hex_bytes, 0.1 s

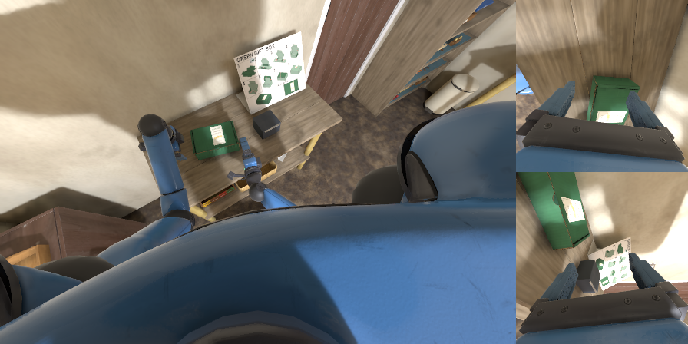R -59 665 395, -28 17 94, -5 -98 17, 94. L -346 661 397, -6 97 24, -27 -25 93, 94. Base. Head -16 67. Camera 1635, 0 92 39, 100 0 0

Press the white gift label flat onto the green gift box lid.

8008008008008008000108047FE7FF800800800000800800800800800
